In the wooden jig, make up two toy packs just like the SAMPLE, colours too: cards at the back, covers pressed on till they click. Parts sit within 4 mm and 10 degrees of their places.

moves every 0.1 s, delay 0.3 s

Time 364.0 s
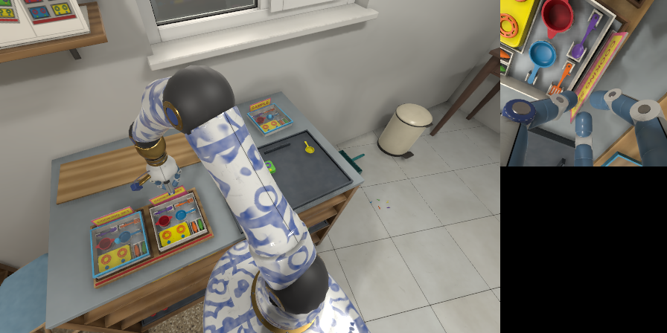C552 R432670354499600501458499591015t500484647i514508646m486508647e480553315

hold
hold
hold
R500502500
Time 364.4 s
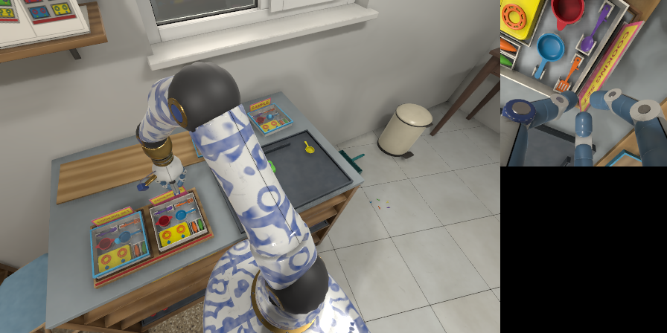C552 R435671354499600501458499591015t500484647i514508646m486508647e481552315

R500504500
R501504500
R501504500
R501504501
R501503501
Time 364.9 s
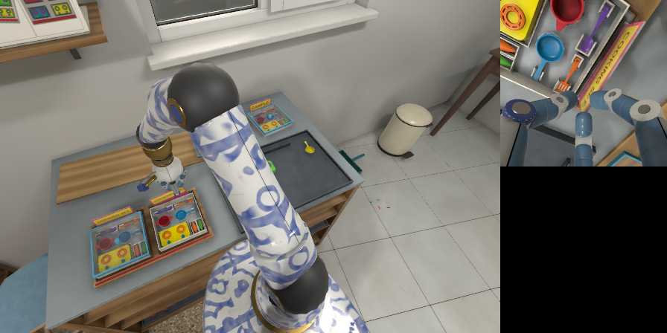C552 R435672354500600500458499591015t500484647i514508646m486508647e480553315

R502503501
R502503500
R501502500
hold
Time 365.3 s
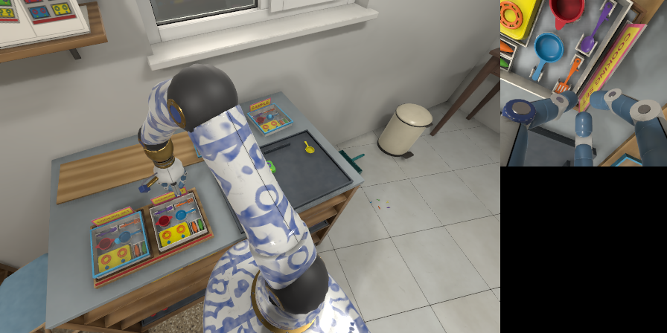C552 R435673354500600500458499591015t500484647i514508646m486508647e480554316

R500501500
hold
R500499501t500498500i502501500m497502500
R502492505500499500500t500493500i506504500m492505500
R504484513501497500500
R507486531503492501500m496502500
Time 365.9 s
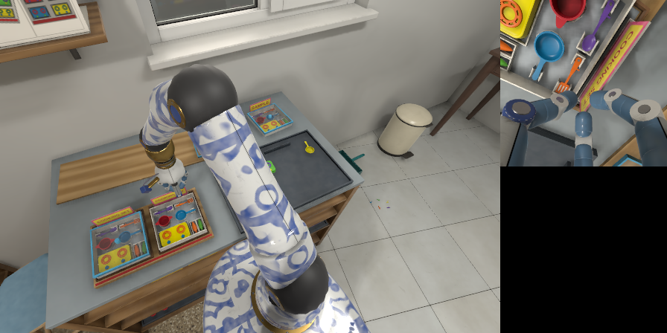C552 R436674354500600501458499591015t500484647i514508646m487508646e480554316

R510494547504487501500
R513499557506483501500
R515500561508480501500
R515500561509478501500
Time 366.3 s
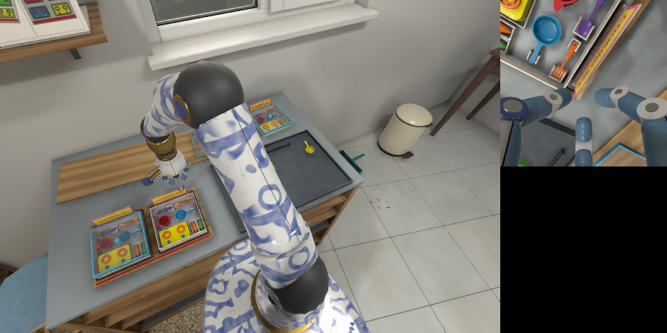C552 R437670361499600503453497588029t500478647i519511646m480512646e483553318

R515500561510477501500
R515500562511476500500
R515499562512476499500
R515500562512478498500
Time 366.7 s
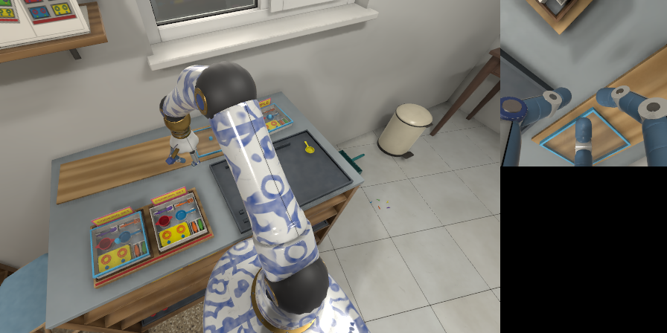C552 R443670386496599511430489570030t500477647i520512646m480512646e488560328

R514502561511479498500
R513510554510482498500
R511520544509485498500
R506527526507488498500
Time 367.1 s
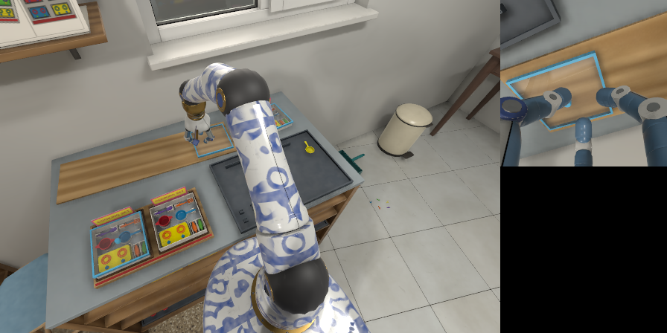C552 R449670413491597523410482540030t500477647i520512646m480512646e494569339

R502529511505492499500
R500519502503496500500
R500507500502499500500
hold
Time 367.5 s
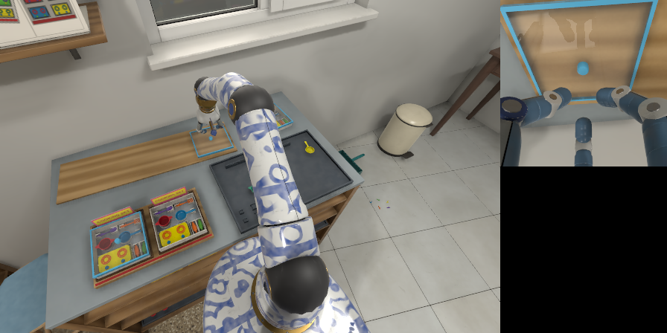C552 R453677432488594531403483516030t500477647i520512646m480512646e497584348

hold
R499506500
R499512499
R499515499
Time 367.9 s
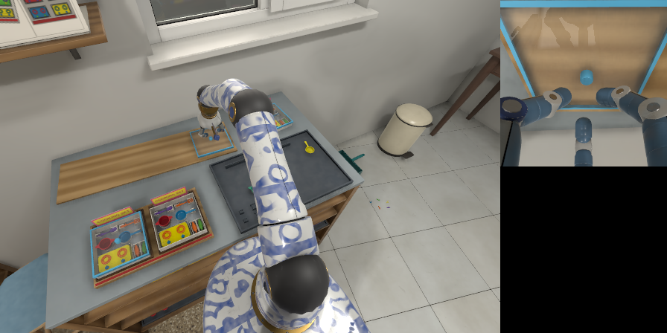C552 R453682432487594533402482512030t500477647i520512646m480512646e497586349

R499515499
R498514500
R498511500
R500507499
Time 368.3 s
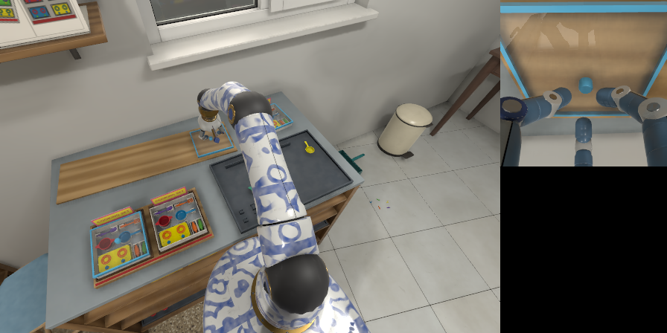C552 R453685432487594533402482512030t500477647i520512646m480512646e496588349

hold
R499505499500500501500t500504500i496497500m504498500
Rt500509500i491494500m509495500
Rt500501500i498497499m503498499
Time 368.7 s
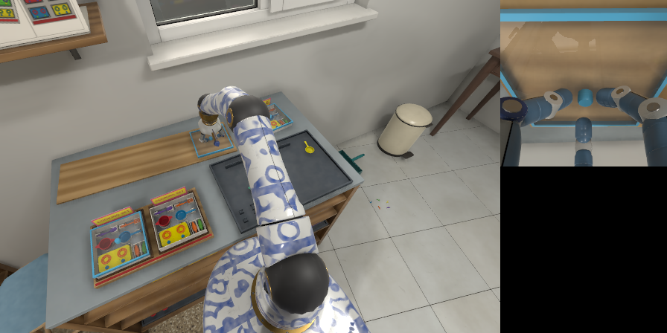C552 R452690433487593534402483512029t500479646i519512646m480512646e495590350

Rt500505498i492494496m509495495
Rt500509495i488492492m513492492
Ri487492493m513493493
Rt500508496i488491493m508496496
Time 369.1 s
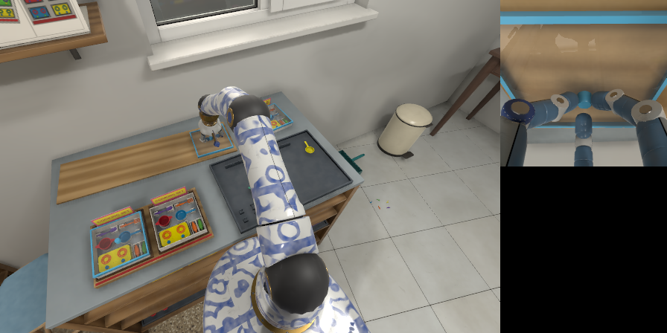C552 R452690432487593534402482511016t500485646i514509646m486508646e496590350

Rt500507497i489491494m504498499
Rt500508497i488490493m505498498
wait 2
R500490500
R500477500
R500462499500499500500e508479494
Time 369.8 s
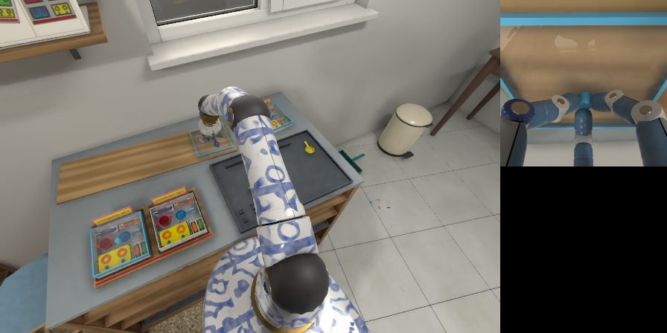C552 R452691432487593534402482511008t500487644i512509645m493504642e496590350

R499453495t500505497i494492496m500501500e509473491
R497455480t500506497m501500500
R493463463t500508496i492490494m502499498
R491478449500499499500t500509495i491489493m504498497
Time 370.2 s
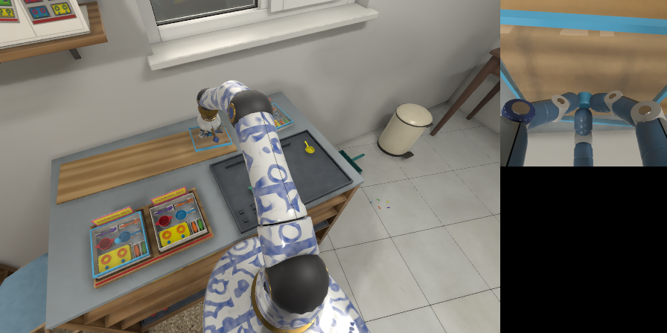C552 R452682432486593534402482511008t500486645i512509645m494503642e497585348

R490492442499498499500t500510495i490489492
R490499439i490489493
R490500438m504498498
R490500437499499500500
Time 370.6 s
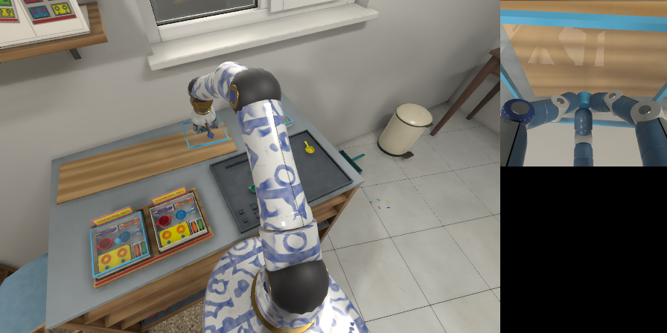C552 R450667418486593534402482510008t500486645i512508645m494503641e498567338

R490501437
R490501437499499499500
R490500438499499499500
R490500438
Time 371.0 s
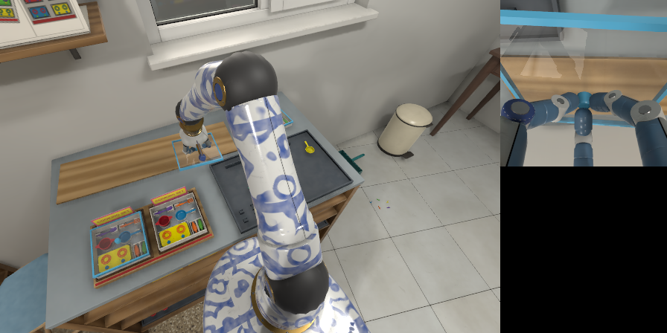C552 R446666392485593534402481509008t500486645i512508645m494503641e494553324

R490501438499499499500i491488493
R490501437
R490502439499499500500
R491507445499499500500
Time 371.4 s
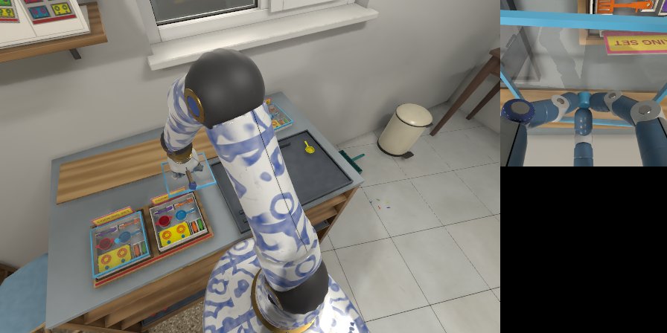C552 R442666365485593534402482508008t500486645i512508645m494503641e488545307

R492514453
R495522470t500508496i493489495m501499500
R498526486t500507497i495491496m498501501
R500518496i494490495m499500500
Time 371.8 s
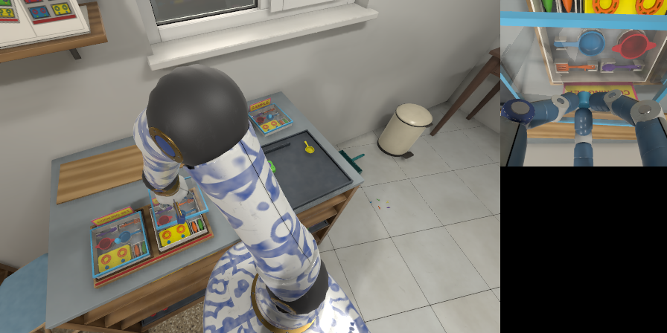C552 R438667340485593533402482506007t500486645i512508645m494503641e483541291

Rt501509496i492489494m501499500
Rt500508496i493491495m502499499
Rt500504498i498495498m496503502
R500501500t501505497i495494497m498502501
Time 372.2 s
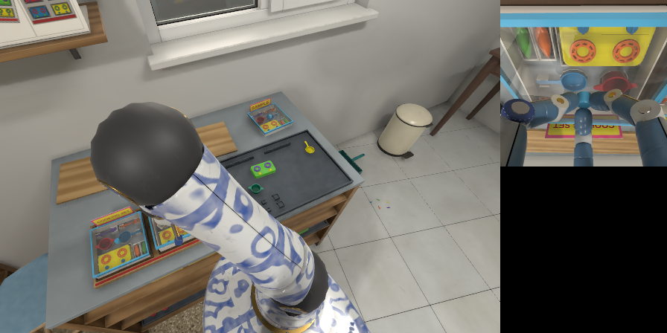C552 R437676332485593533402482506009t500486645i513507645m493504642e473545284

R500505498505500498500t500507496i493493495m501500499
R499508495511501497500t500504498i496495497m499501500
R496507494513501498500t500504498i496494497m499500500
R496504498509501499500t500506497i494493496m501500500
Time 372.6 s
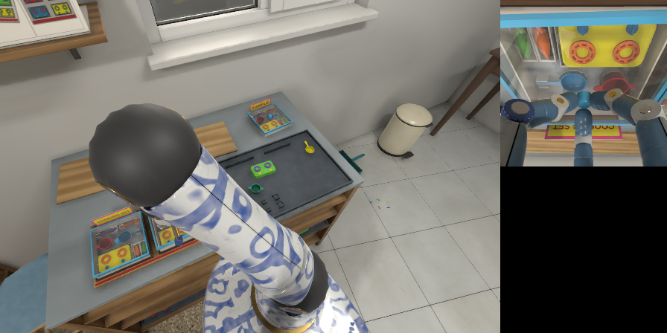C552 R437676332485593533402482506010t500486645i513508646m492505643e472545284

R499504501t500507497i493492496m503498499
R501503504502500500500t500506498i494493497m501499500
R502502505t500503499i497495498m496502502
R502502504498500501500t500505498i495494497m499501501
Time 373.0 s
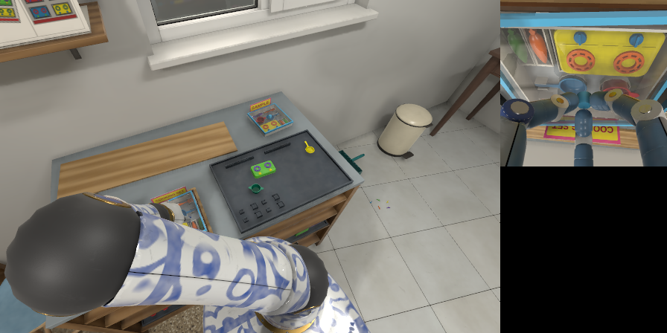C552 R436679331488588546401484505010t500486645i513508645m492505642e460554264

R501503503495500502500t500504498i497495498m498501501
R500503502495500502500
R500502501496500501500
R500501500498500501500t500506497i495494497m502499499
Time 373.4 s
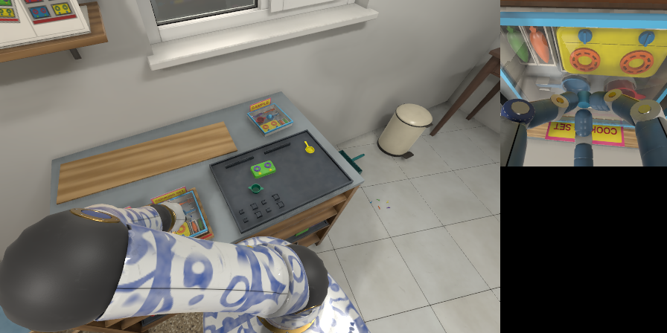C552 R436680333488588546401484505011t500485646i513508645m491505643e458556263

Rt500508497i494492497m504498499
Ri493491496m505497498
Rt501509496i492490495m505497498
Rt501511495i490489493m507496496
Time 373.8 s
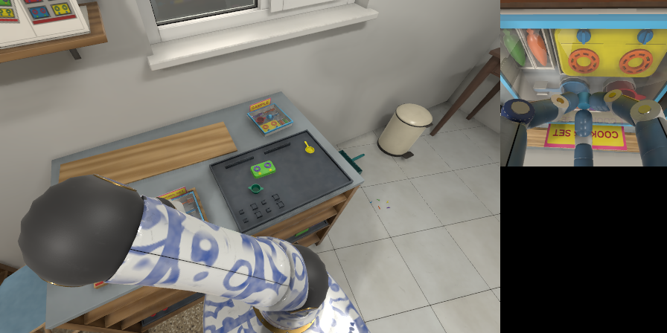C552 R436681333486590541402482506010t500486645i512508645m491505643e460554269

R500503500t501512494i489488492m507496495
R500506500t501511494m506496496
R500508500t501511494
R500510500t500510495i487491492m507496496
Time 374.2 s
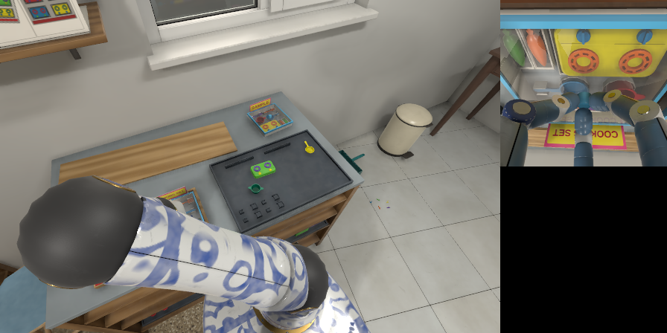C552 R436681333486590541402482506008t500486645i512508646m493504643e460554269

R500511500
R499511500
hold
R499509500t500506498i491492495m506496498
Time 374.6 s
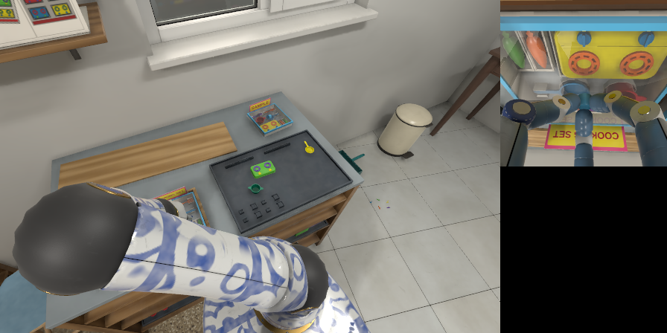C552 R436682333486590541402481506008t500488644i511509645m493505642e458555268

R499506500t500502499i497497498m502498499
R499503500t500499500i501500500m499500500
R499501500t500498500i501500500m499501500
R499499500t500498500i502501500m498501500
Rt500497500i502501500m497502501
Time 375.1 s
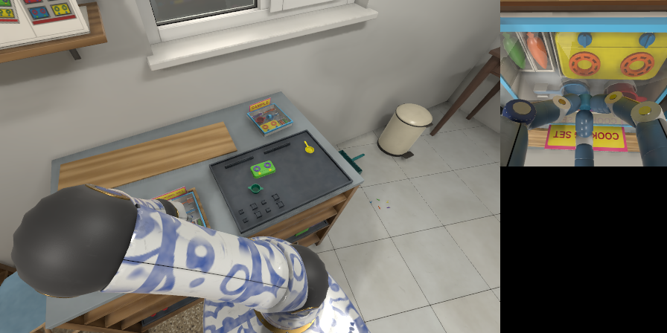C552 R436681333486590541402481506008t500488644i511510645m492505642e458555268

R499499500t500497500i503502500m497502501
R500499500t500497500
Rt500497501i503501501m497502502
Rt500496501i503500501m495503503
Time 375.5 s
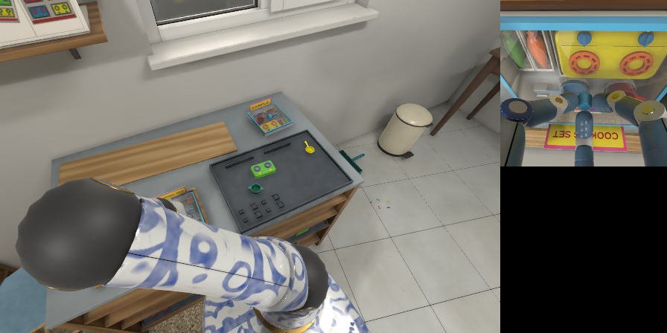C552 R436681333486590541402482506013t500485644i513511645m490506642e459554269

Rt500496502i504499501m494503503
hold
R501501500t500497501i504500501
Rt500496501
